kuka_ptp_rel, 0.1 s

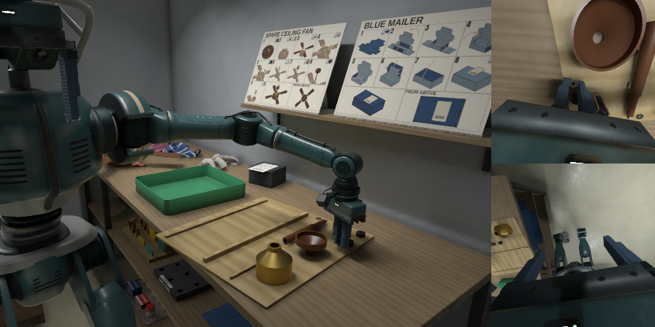R joints 150 20 -119 83 -36 97 -129, 405 -99 423, 0 0 -100, 0 -100 0, 110. L joints 82 68 -96 59 94 -77 58, 473 573 37, 1 0 -100, -92 38 -1, 17. Torso joints 354. Base. Camera 876 -205 477, -67 69 -26, 72 70 1

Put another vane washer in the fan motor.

R: PTP_REL {A1 -0.04, A2 -0.06, A3 -0.01, A4 0.00, A5 -0.01, A6 -0.04, A7 0.02}
L: PTP_REL {A1 2.25, A2 0.58, A3 1.19, A4 0.75, A5 -0.98, A6 -3.24, A7 0.28}
L: GRIP(0.0)
